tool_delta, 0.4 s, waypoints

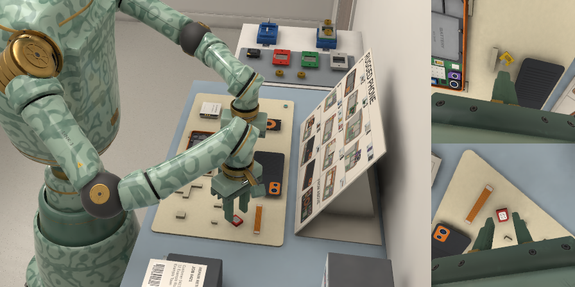R 46 883 869, 1 100 0, -75 1 -66, 34. L 69 888 1082, -1 100 0, 99 1 -15, 0. Base. Camera 924, 0 62 78, 100 0 0

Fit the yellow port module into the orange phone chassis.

R500500500 L501501517500500499500 B500500500
